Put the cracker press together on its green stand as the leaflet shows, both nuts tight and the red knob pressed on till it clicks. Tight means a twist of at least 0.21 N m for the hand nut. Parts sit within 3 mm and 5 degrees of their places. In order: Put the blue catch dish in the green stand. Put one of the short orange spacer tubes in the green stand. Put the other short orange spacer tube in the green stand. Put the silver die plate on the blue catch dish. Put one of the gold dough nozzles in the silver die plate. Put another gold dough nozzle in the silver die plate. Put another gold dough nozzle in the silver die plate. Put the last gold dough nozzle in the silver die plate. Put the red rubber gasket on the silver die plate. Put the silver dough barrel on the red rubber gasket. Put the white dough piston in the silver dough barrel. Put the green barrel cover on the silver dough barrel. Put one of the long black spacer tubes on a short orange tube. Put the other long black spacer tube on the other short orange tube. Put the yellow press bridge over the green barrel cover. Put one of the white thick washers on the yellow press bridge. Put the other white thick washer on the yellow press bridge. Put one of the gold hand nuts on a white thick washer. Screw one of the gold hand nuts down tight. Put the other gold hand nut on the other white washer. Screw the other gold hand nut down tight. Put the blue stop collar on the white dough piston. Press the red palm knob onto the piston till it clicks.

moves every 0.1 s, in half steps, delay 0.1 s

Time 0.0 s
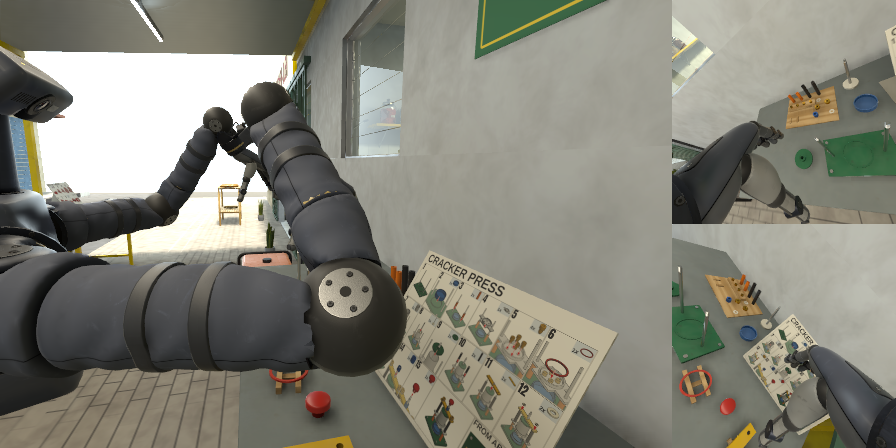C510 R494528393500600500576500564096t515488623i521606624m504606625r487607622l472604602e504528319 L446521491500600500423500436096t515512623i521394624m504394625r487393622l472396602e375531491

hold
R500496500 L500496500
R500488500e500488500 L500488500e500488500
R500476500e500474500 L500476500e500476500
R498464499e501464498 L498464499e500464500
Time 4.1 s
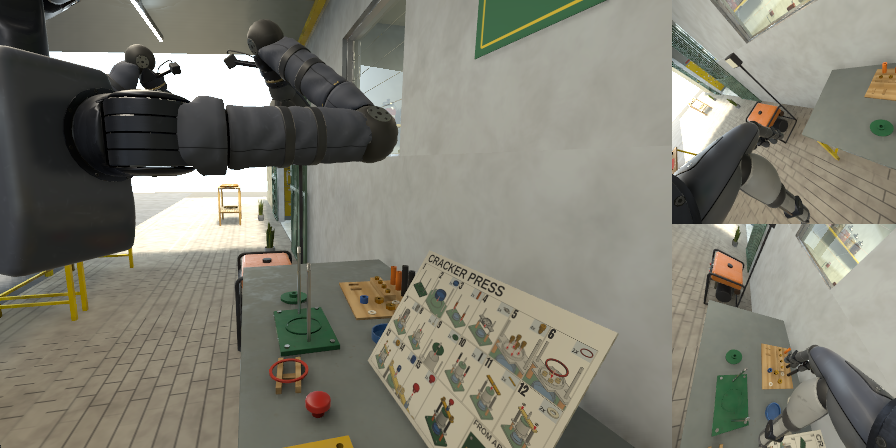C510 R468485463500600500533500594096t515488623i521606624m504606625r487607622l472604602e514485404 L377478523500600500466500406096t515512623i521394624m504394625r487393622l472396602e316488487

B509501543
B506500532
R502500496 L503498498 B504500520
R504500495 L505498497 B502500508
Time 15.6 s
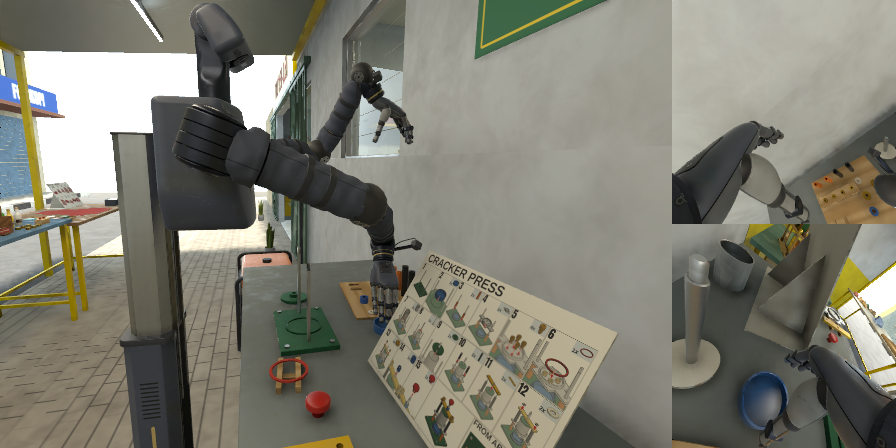C510 R537598480499600500500500400096t515488623i521606624m504606625r487607622l472604602e515519437 L543478539500600500402500479096t515512623i521394624m504394625r487393622l472396602e481488572

hold
hold
hold
hold
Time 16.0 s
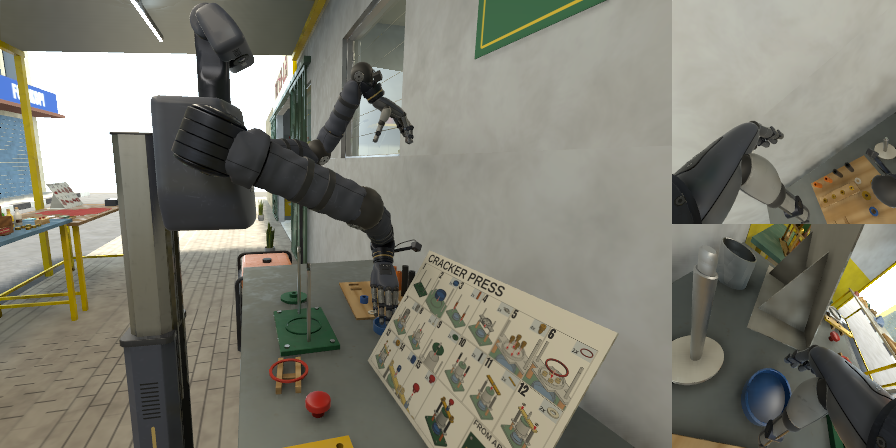C510 R537600481500600500500500400096t515488623i521606624m504606625r487607622l472604602e513521438 L543478539500600500402500479096t515512623i521394624m504394625r487393622l472396602e481488572

hold
hold
hold
R500510498
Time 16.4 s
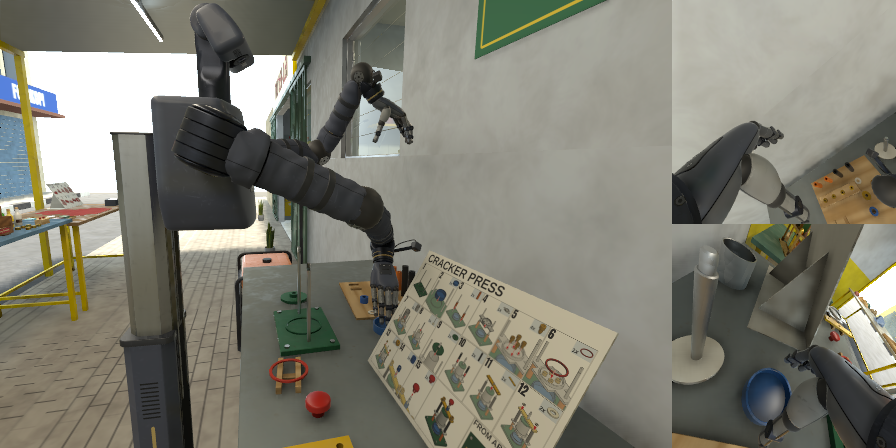C510 R537600481500600500500500400096t515488623i521606624m504606625r487607622l472604602e513521438 L543478539500600500402500479096t515512623i521394624m504394625r487393622l472396602e481488572

R502520498e490518503
R500526500e483528504
R500528500e481528506
R500528500e483524508
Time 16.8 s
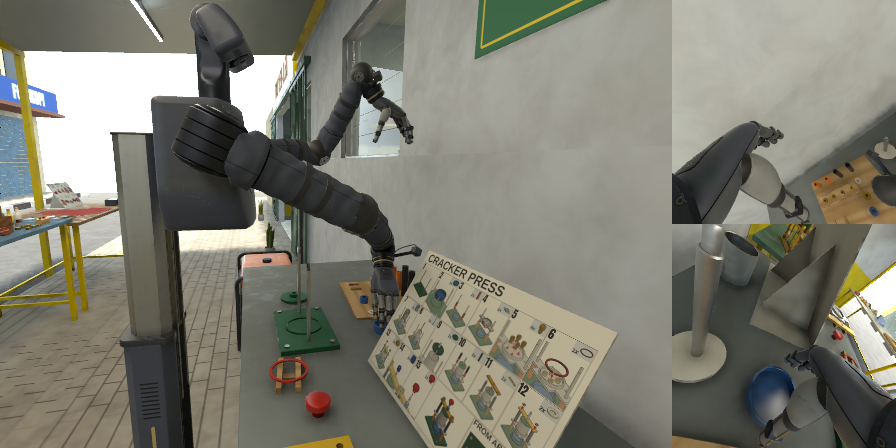C510 R537604481500600500500500400096t515488623i521606624m504606625r487607622l472604602e511524439 L543478539500600500402500479096t515512623i521394624m504394625r487393622l472396602e481488572

R500522500t500504501i500496501m500496500r500496500l500497502e485518507
R500514500m500495500r500495500
Ri500495501m500495500r500495500l500497502
Rt500507500i500494500m500495500r500495500l500496502
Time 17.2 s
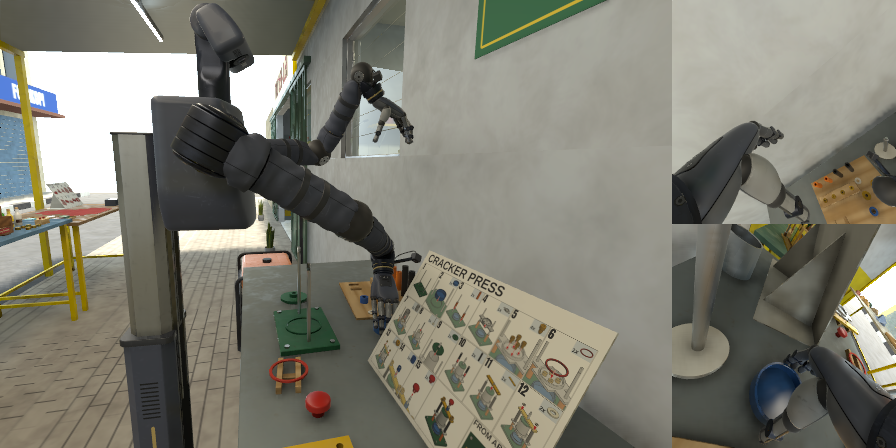C510 R537608481500600500500500400096t515492624i521602625m504602625r488602622l472602604e508528441 L543478539500600500402500479096t515512623i521394624m504394625r487393622l472396602e481488572

R500500500t500506500m500495500r500495500
Rt500506500i500496500m500495500r500495500l500497502
Rt500499500i500501500m500495500r500495500
Rm500495500r500495500l500498501
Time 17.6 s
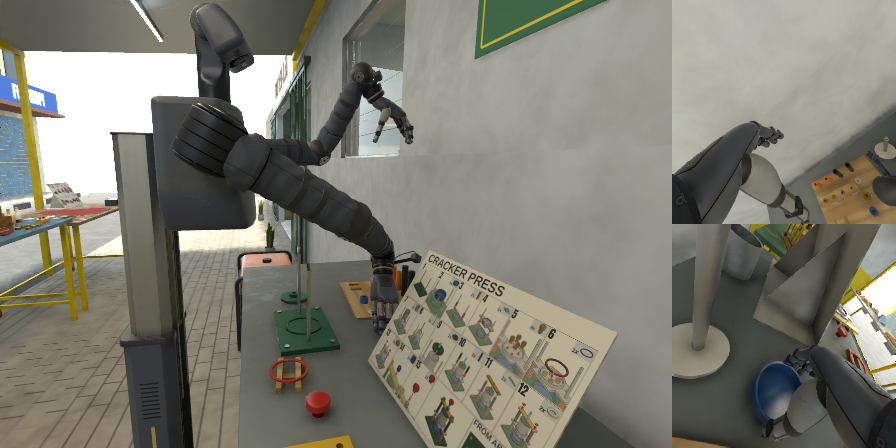C510 R537609481500600500500500400086t515496624i521597625m504597625r488597622l472598606e508528441 L543478539500600500402500479096t515512623i521394624m504394625r487393622l472396602e481488572

Rt500508501i500496501m500499500r500495500l501495502
Rt500516501i500492501
R500498500t500521501i500490501m500499500
R500490500t500517501m500496500
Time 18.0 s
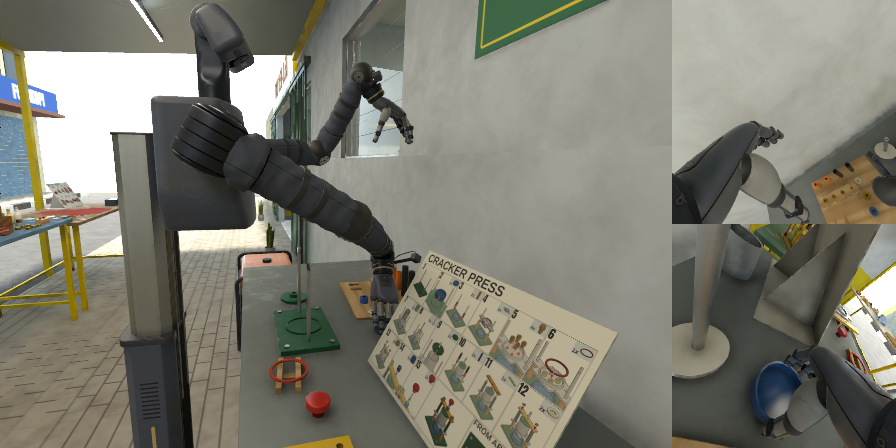C510 R537609481500600500500500400084t515498624i521597625m504597625r488591622l473593608e508528441 L543478539500600500402500479096t515512623i521394624m504394625r487393622l472396602e481488572

R500480498m500494500
R500476498i499489501r500498500
R498478500
R498486500
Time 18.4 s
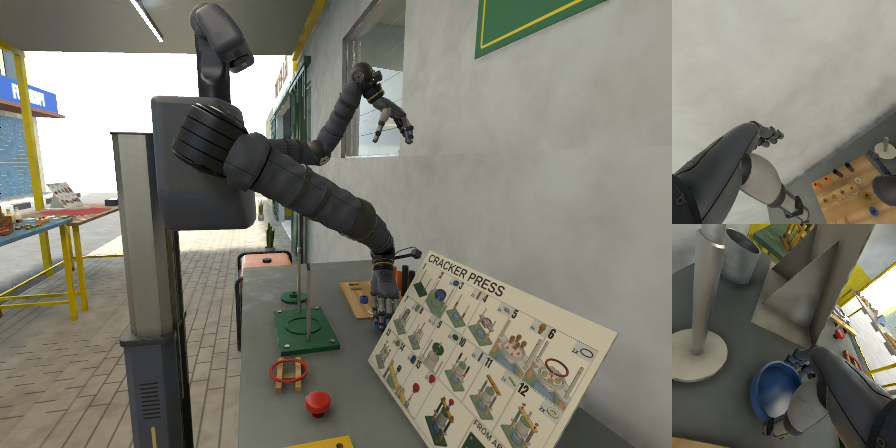C510 R537605481500600500500500400083t515499624i521597625m504597625r487591622l473593608e510527439 L543478539500600500402500479096t515512623i521394624m504394625r487393622l472396602e481488572

R500494500
hold
hold
R490488499500504500500
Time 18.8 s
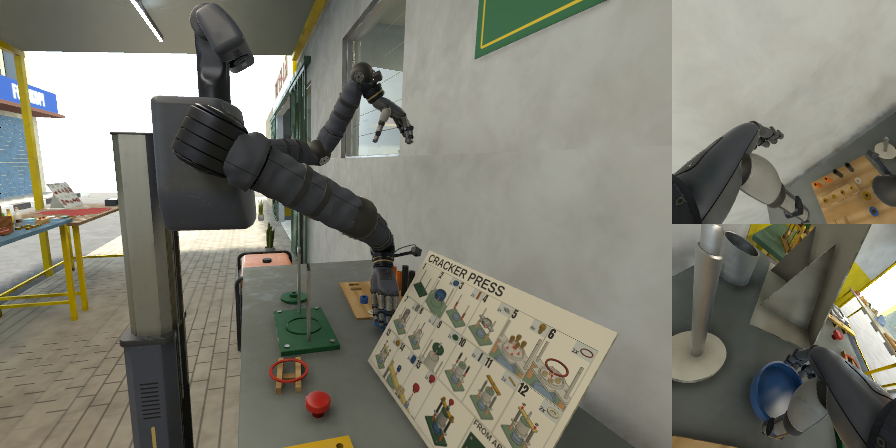C510 R537603481500600500500500400083t515499624i521597625m504597625r487591622l473593608e511526438 L543478539500600500402500479096t515512623i521394624m504394625r487393622l472396602e481488572

R474476499500508500500
R448472497500516500500
R420474496500524500500
R404478496502530500500e503518470
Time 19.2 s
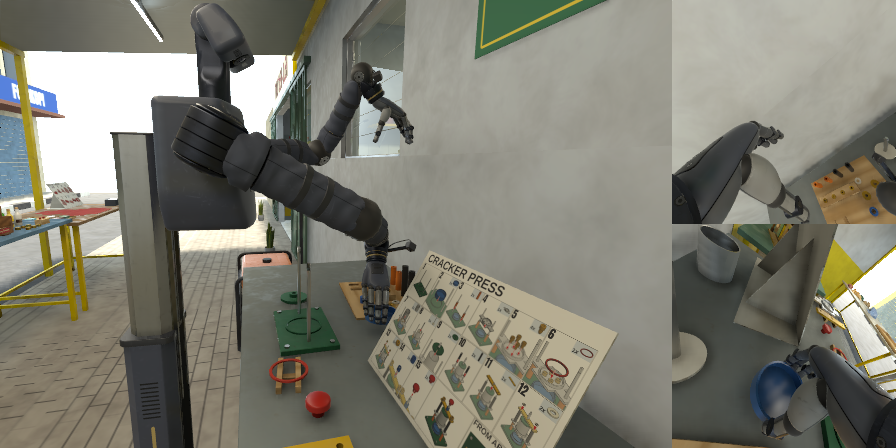C510 R529599480500600500491500400083t515499624i521597625m504597625r487591622l473593608e512526435 L543478539500600500402500479096t515512623i521394624m504394625r487393622l472396602e481488572

R396484496502532500500e500516476
R392490495500532502500e498514482
R392496495500534502500e495516485
R392500495500534502500
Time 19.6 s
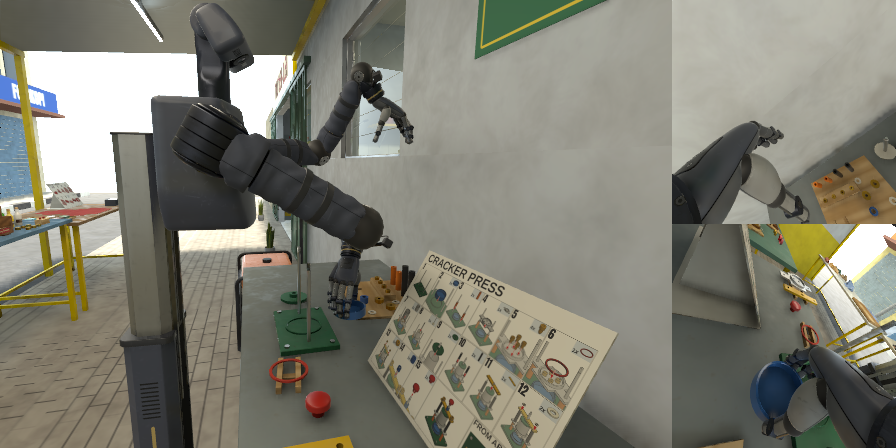C510 R509596479501600501470501404083t515499624i521597625m504597625r487591622l473593608e513530429 L543478539500600500402500479096t515512623i521394624m504394625r487393622l472396602e481488572

R392504495500534502500
R398510496500532502500e485524490
R410518495500528502500e488518495
R438524498500520502500
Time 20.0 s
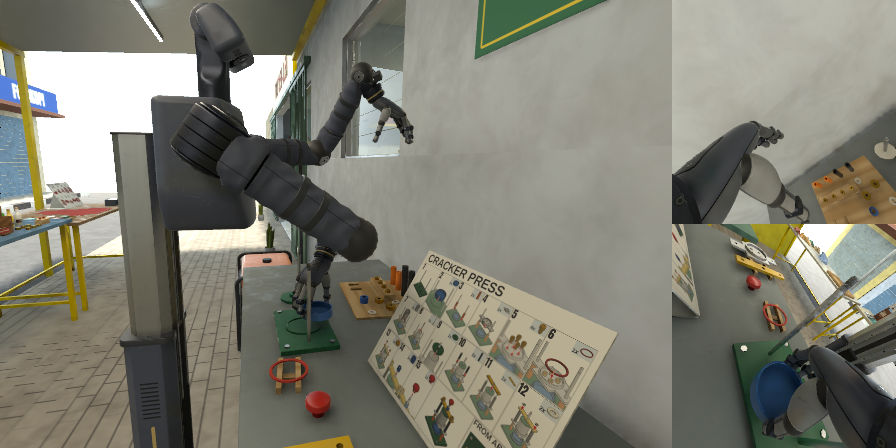C510 R484597478501600501445501416083t515499624i521597625m504597625r487591622l473593608e510536426 L543478539500600500402500479096t515512623i521394624m504394625r487393622l472396602e481488572

R466524499502510502500
R486514499
R496506500500502500500
hold
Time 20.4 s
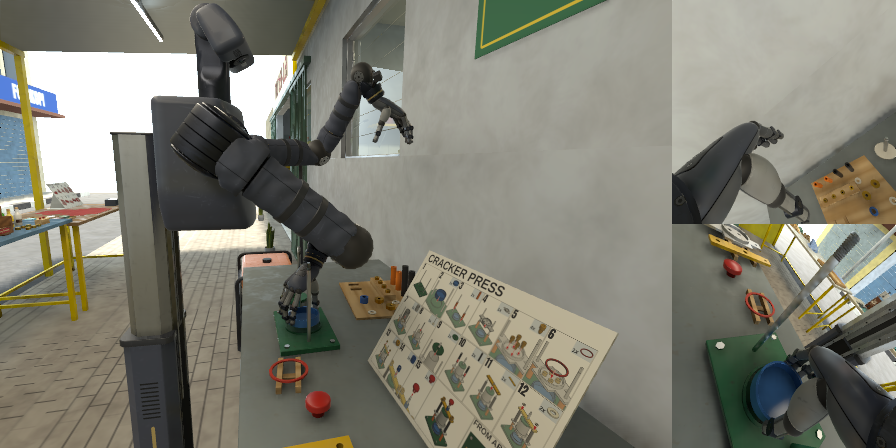C510 R477601478500600501439501420083t515499624i521597625m504597625r487591622l473593608e507539425 L543478539500600500402500479096t515512623i521394624m504394625r487393622l472396602e481488572

hold
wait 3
R500504498500500502500
R502510498
R502516498
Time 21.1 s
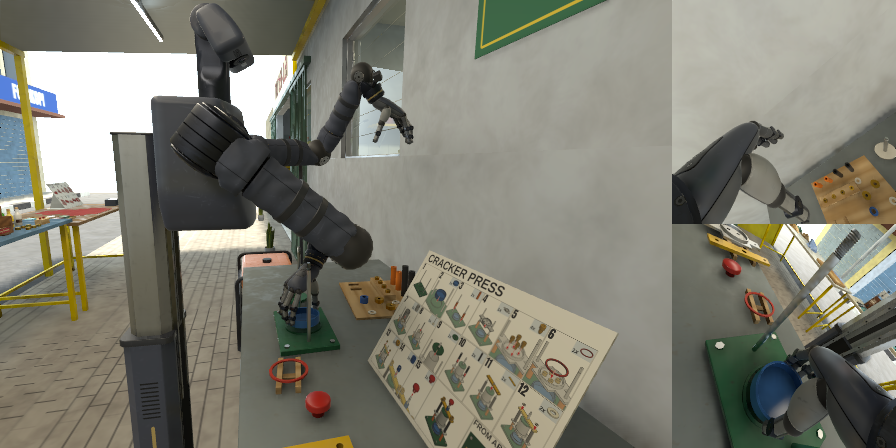C510 R477602478500600501439501421083t515499624i521597625m504597625r487591622l473593608e507540425 L543478539500600500402500479096t515512623i521394624m504394625r487393622l472396602e481488572

R500518500
hold
R500502500
hold
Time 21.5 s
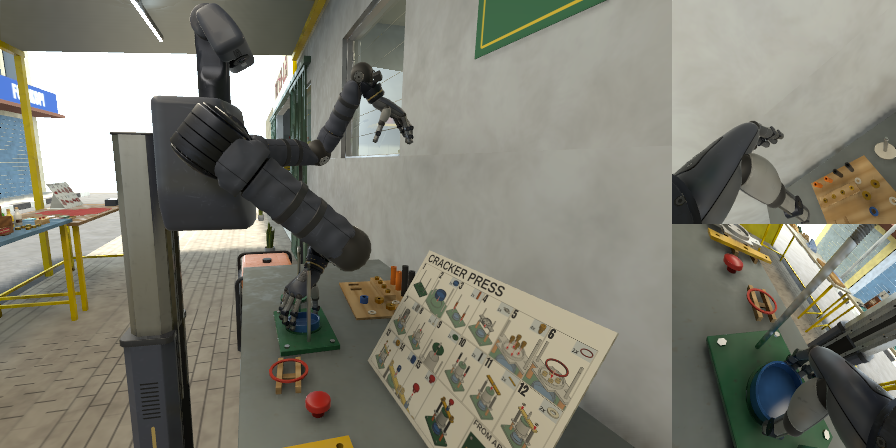C510 R477605477499600501439500421083t515499624i521597625m504597625r487591622l473593608e506540426 L543478539500600500402500479096t515512623i521394624m504394625r487393622l472396602e481488572

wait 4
Rt500507501i500495501m500497500r500499500
R498498500t499500500i500499500m500499500r500499500
Rt500499500i500502500m500502500r500502500l500501499
Rt500498500i500503500m500503500r500504500l500503499
Rt500497500i500504500m500505500r500505500l500504498
Rt500492499i500505500m500508500r500512500l500509496
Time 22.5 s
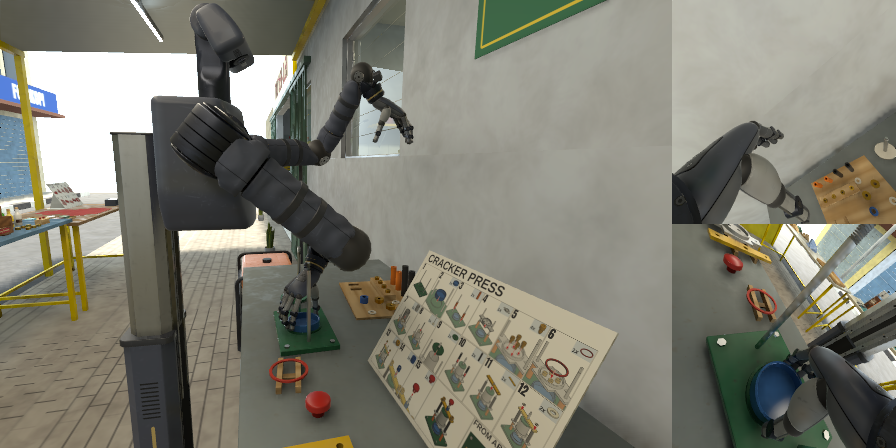C510 R477605477499600501439500421088t515496624i521599625m504598625r487592622l473593607e506540426 L543478539500600500402500479096t515512623i521394624m504394625r487393622l472396602e481488572

Rt500492499i500506499r500509500l500508496
Rr500508500l500507496
Rr500505500l499505497
hold
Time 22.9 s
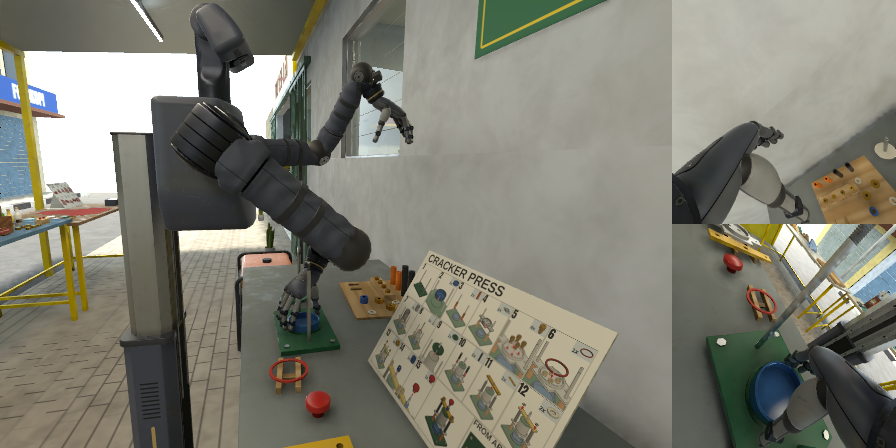C510 R477605477499600501439500421096t515488623i521606624m504606625r487603622l473602603e506540426 L543478539500600500402500479096t515512623i521394624m504394625r487393622l472396602e481488572

Rl499501500 Li499500500m500504500
Li498500500m500524497r500516501l500505502
Rl500500501 Li496500500m501551480r500543492l502529507
Li495500500m502556456r502563465l506558492
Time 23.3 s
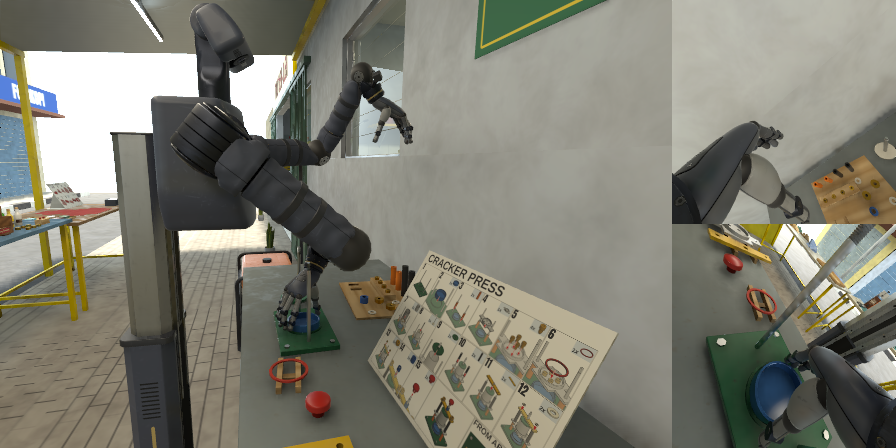C510 R477605477499600501439500421096t515487623i521606624m504606625r487607622l472604602e506540426 L543478539500600500402500479096t515512623i520394624m504401625r487396622l472397603e481488572

Lm502536456r503549448l507559464
Lm501513472r502524457l505535455
Lr501504479l502509465
Lm500501495l500499486
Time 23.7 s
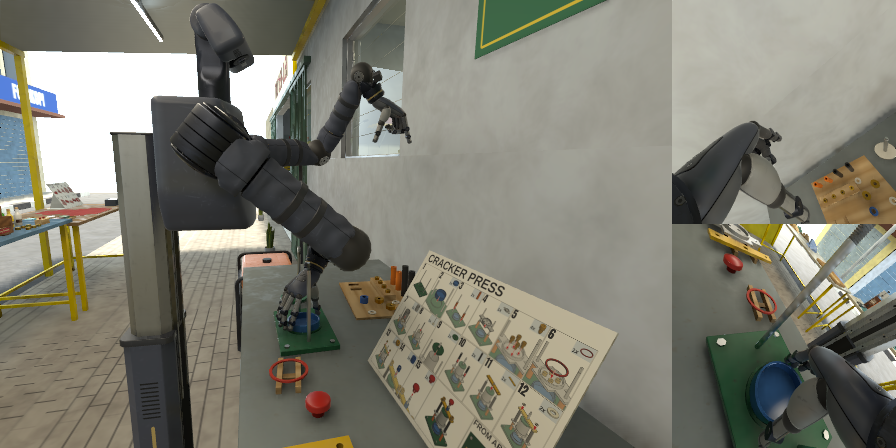C510 R477605477499600501439500421096t515487623i521606624m504606625r487607622l472603603e506540426 L543478539500600500402500479071t515512623i515396624m506456579r490460572l479462569e481488572

R500498500 Lt500498501i500502501r500499495l500499494
R500486500 L502512502498502500500t500490501i500511501e491506511
R500468500e514482499 L505526507494506499500t500489501i500512501e476508524
R502448496e532460501 L509554515490512499500t500486501i500512500e456520540
